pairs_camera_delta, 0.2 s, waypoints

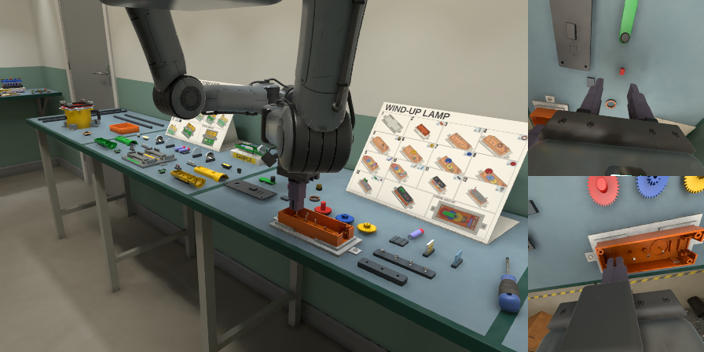R 81 70 944, -1 94 34, 71 24 -66, 4. L 83 -27 1160, 0 94 34, 71 -23 66, 44. Base. Camera 1245, 0 -94 -34

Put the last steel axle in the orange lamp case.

R: position x=+0 y=+4 z=+1 rotation rx=+0.1 ry=+0.0 rz=-0.1 grip=-4
